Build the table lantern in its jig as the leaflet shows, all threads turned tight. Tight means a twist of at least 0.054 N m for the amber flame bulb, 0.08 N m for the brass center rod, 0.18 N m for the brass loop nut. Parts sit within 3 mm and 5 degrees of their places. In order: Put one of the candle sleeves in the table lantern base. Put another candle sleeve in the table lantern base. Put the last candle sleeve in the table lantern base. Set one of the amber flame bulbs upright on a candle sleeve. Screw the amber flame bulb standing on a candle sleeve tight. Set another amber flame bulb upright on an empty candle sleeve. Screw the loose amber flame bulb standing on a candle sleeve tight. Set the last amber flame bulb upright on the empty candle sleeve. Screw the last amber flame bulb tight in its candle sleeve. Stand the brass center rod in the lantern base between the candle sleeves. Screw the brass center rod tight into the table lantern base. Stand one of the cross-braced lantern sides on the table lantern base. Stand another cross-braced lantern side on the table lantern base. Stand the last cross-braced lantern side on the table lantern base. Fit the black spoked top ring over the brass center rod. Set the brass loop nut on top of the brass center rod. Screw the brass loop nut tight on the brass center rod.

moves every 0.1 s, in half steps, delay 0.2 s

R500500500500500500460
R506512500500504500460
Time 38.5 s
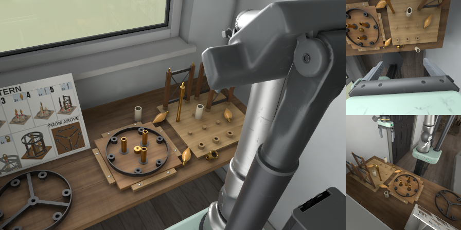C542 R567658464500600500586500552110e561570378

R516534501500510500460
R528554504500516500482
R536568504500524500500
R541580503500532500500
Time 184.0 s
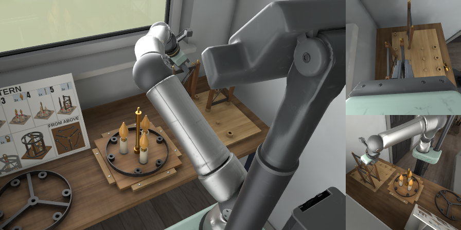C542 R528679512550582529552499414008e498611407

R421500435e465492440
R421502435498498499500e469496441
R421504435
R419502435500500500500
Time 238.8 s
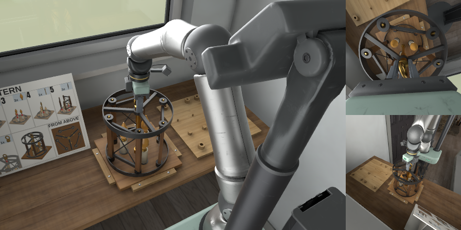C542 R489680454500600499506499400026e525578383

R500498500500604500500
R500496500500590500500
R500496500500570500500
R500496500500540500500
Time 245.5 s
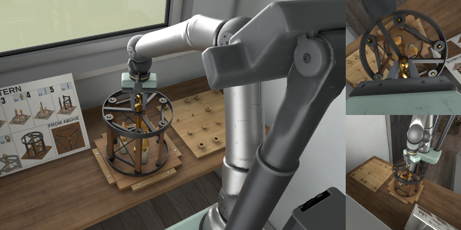C542 R489680454500600500400500509026e544578396

R500502500500610500500
R498502499500608500500
R498502499500608500500
R500502500500608500500
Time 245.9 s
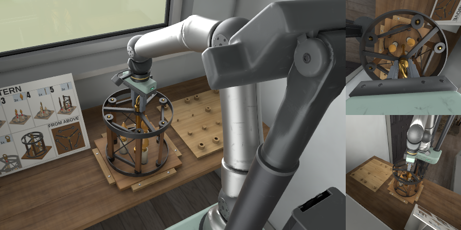C542 R489680454500600500440500580026e541577393

R500502500500608500500
R498502501500608500500
R498502501500610500500
R499502502500610500500
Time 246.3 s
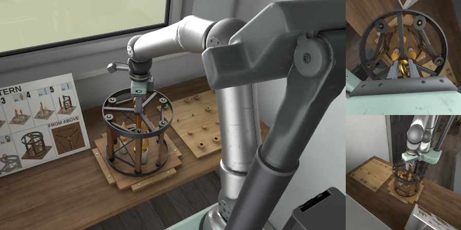C542 R489680454500600500517500599026e538577391

R499502502500608500500
R499502502500608500500
R499502502500608500500
R499502502500608500500
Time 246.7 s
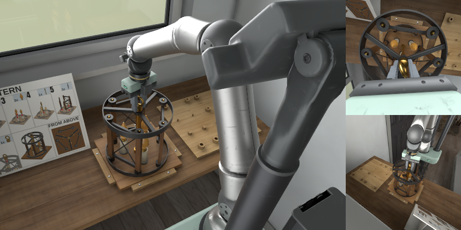C542 R489680454500600500584500554026e534577389

R499502502500610500500
R499502502500610500500
R499502502500610500500
R499502502500608500500
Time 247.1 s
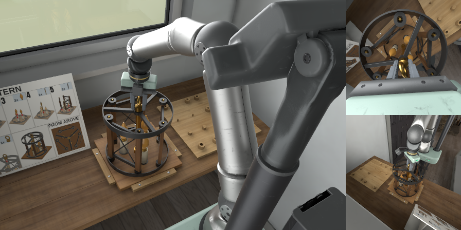C542 R489680454500600499597500475026e531578387

R499502502500608500500
R499502502500608500500e477504485
R500502500500608500500
R500502500500610500500
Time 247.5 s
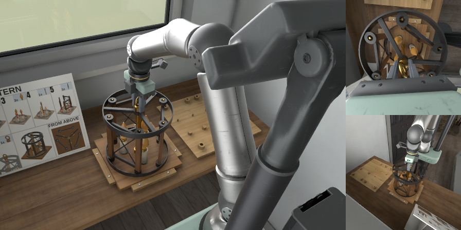C542 R489680454500600499547499412026e527578384

R500502500500610500500
R500502500501608498500
R500502500500606500500
R500502500500592500500
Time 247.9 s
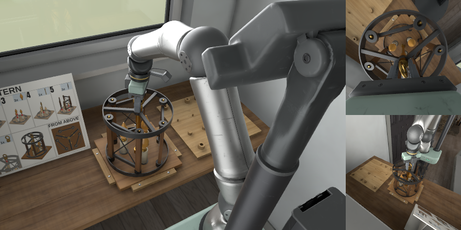C542 R489680454500600500467500406026e523579381

R500502500500570500500
R500502500500540500500
R500502500500514500526
hold
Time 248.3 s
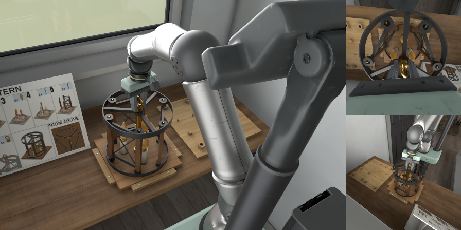C542 R489680454500600500419500442026e520580379

hold
hold
R500500500500494500500
R500500500500470500500
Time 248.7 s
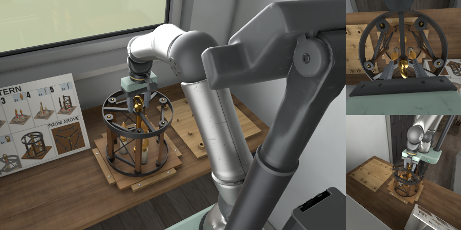C542 R489680454500600500417500444052e520580380

R500500500500444500500
R499500502500418500500
R500498500500400500500
R500498500500392500500
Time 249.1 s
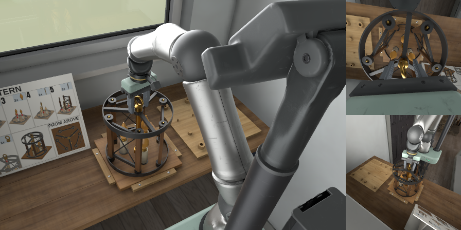C542 R489681454500600500437500422052e522579381

R500500500500392500500
R500502500500392500500
R500500500500392500500
R500500500500392500500
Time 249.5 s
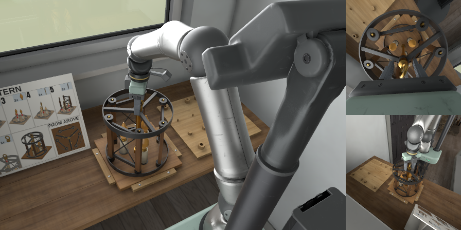C542 R489680454500600500513500401052e527578384

R500500500500390500500
R500500500500392500500
R500500500500392500500
R500500500500392500500
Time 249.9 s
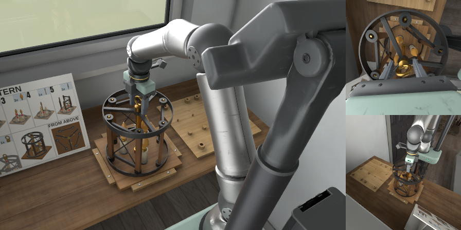C542 R489680454500600500582500443052e530578386

R500500500500392500500
R500500500500392500500
R500500500500392500500
R502500501500390500500
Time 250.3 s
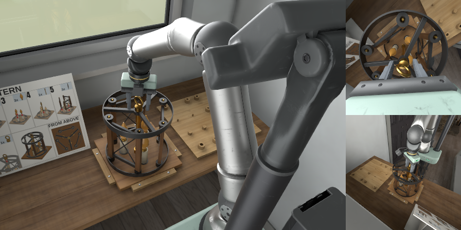C542 R489680454500600500598500521052e533577388

R500500500500390500500
R500500500500392500500
R500500500500392500500
R500500500500392500500
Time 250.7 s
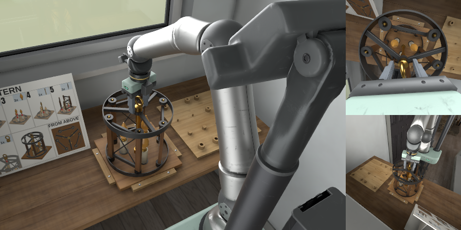C542 R489680454500600500551500586052e537577391

R500500500502392501500
R500500500502392501500
R500500500500392500500
R500502500501390498500
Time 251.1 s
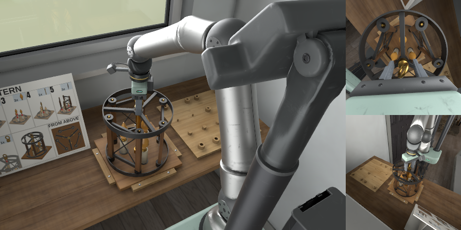C542 R489680454500600500471500596052e540577393

R500500500500392500500
R500500500500392500500
R502500501500392500500
R500500500500392500500
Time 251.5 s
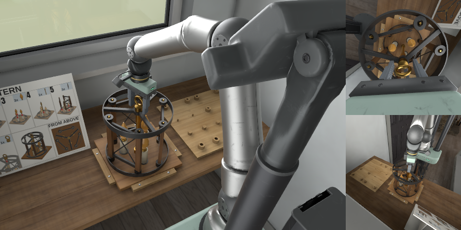C542 R489680454500600500410500544052e543578395

R500500500500394500500
R500500500500408500500
R500500500500428500500
R500500500500460500500
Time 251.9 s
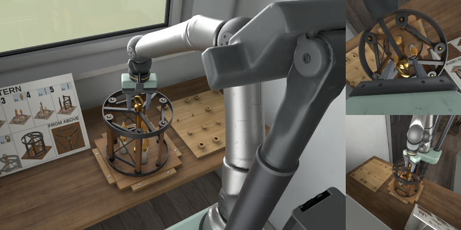C542 R489680454500600500406500466052e547579398

hold
hold
R500500500500500500460
R500500500500500500460
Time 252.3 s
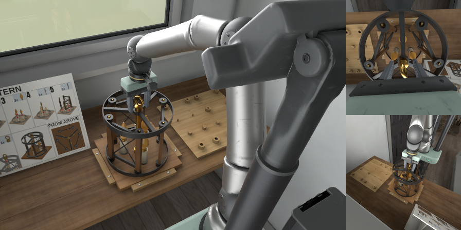C542 R489680454500600500418500443052e547579399

R500500500500502500460
R500500500500502500490
R500500500500500500490
R500500500500500500490
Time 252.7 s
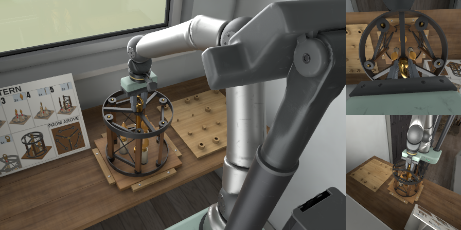C542 R489680454500600500417500444026e547579399

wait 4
R500500500500528500500
R500500500500560500500
R500500500500584500500
R500500500500600500500
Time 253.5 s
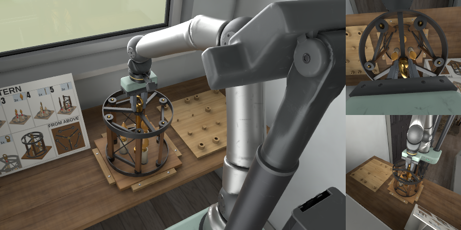C542 R489680454500600500410500457026e546579398

R500500500500608500500
R500500500500608500500
R498500499500608500500
R498500499500608500500
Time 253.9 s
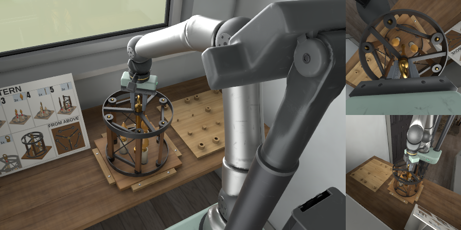C542 R489680454500600500405500530026e543578395

R498500499502610501500
R498500499500610500500
R498500499500608500500
R498500499500608500500
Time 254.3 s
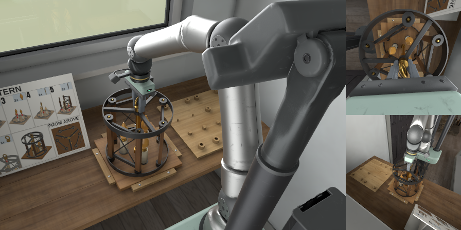C542 R489680454500600500458500591026e540578393

R498500501500608500500
R498500501500608500500
R498500501500608500500
R498500501502610501500
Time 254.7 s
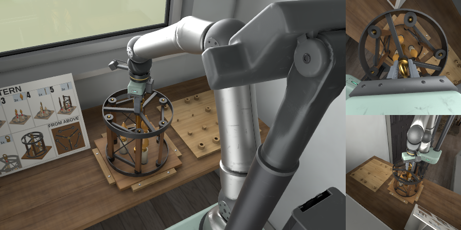C542 R489681454501600500537500593026e536578391

R498500501502610501500
R499500502500610500500
R499500502500608500500
R499500502500608500500
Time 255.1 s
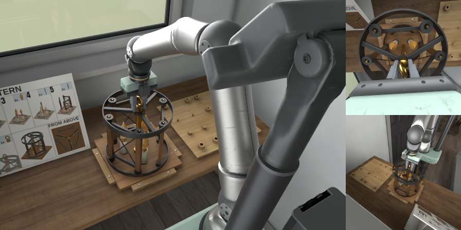C542 R489681453501600500594500535026e533578388

R499500502502610501500
R499500502502610501500
R499500502500608500500
R499500502500608500500
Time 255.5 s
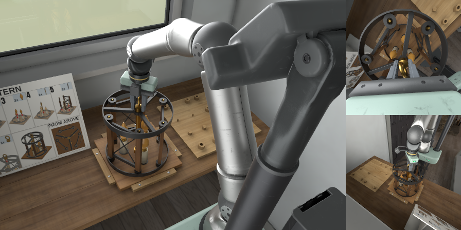C542 R489681453500600500589500455026e530578386

R499500502500610500500
R500500500500610500500
R500500500500608500500e478504483
R500500500500606500500
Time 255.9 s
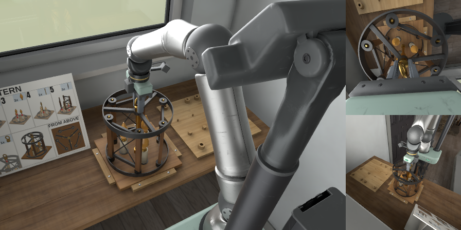C542 R489681454500600499527499404026e527578384

R500500500500592500500
R500500500500570500500
R500500500500540500500
R500500500500514500526
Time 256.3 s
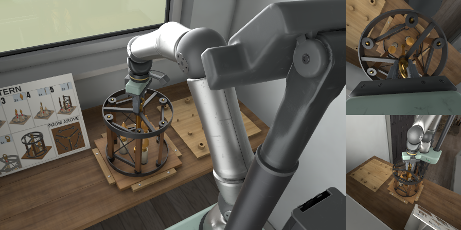C542 R489681454500600500456499410026e523579381

hold
hold
hold
R500500500500494500500
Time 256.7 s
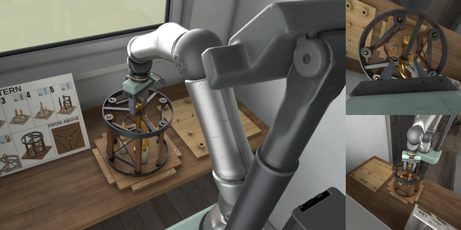C542 R489681454500600500446500416052e522579381

R500500500500474500500
R500500500500448500500
R502500501500424500500
R500500500500408500500
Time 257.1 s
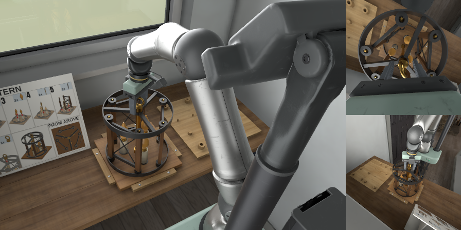C542 R489681454500600500458500409052e523579382

R500500500500402500500
R500500500500400500500
R500500500500400500500
R500500500500400500500
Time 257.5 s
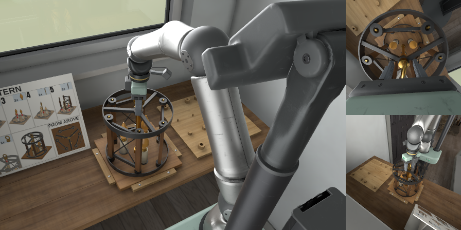C542 R489681454500600500526500403052e527578384

R500500500500400500500
R500500500500400500500
R500500500500400500500
R500500500500400500500
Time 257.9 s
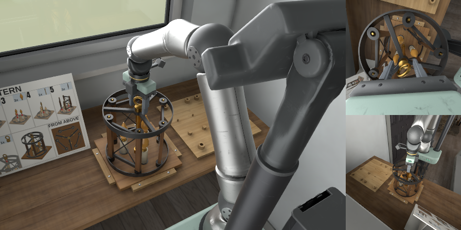C542 R489681454500600500585500448052e530578386

R500500500500400500500
R500500500500400500500
R500500500500400500500
R502500501500404500500
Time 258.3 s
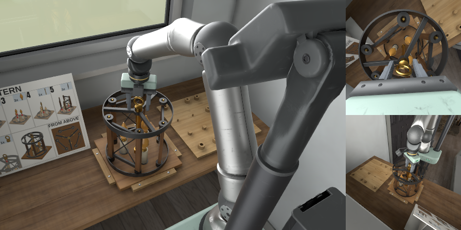C542 R489681454500600500598500521052e533578388

R500500500500416500500
R500500500500434500500
R500500500500464500500
R500500500500488500500
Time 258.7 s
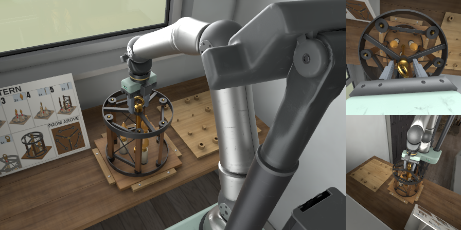C542 R489681454500600500563500578052e536578390

hold
hold
R500500500500502500460
R500500500500500500460
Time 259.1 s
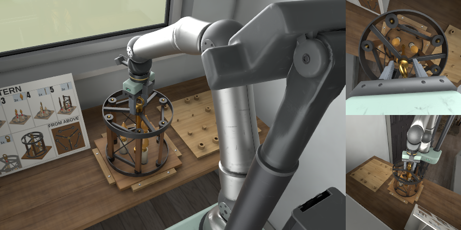C542 R489681454500600500554500584052e536578390

R500500500500500500460
R500500500500500500474
hold
hold
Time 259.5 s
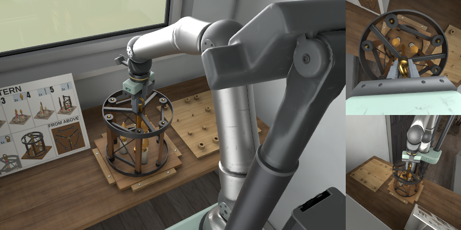C542 R489681454500600500555500584026e536578390

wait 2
R500500500500524500500
R500500500500548500500
R500500500500566500500
R500500500500580500500
R500500500500586500500
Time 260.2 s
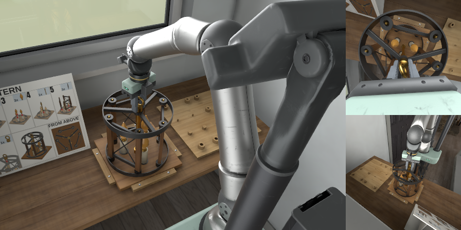C542 R489681454500600500573500568026e535578389

R500500500500586500500
R500500500500586500500
R500500500500586500500
R500500500500574500500
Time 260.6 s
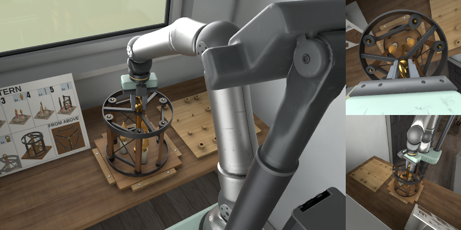C542 R489681454500600500599500511026e532578388

R498500499500558500500
R498500499500534500500
R498500499500512500500
hold
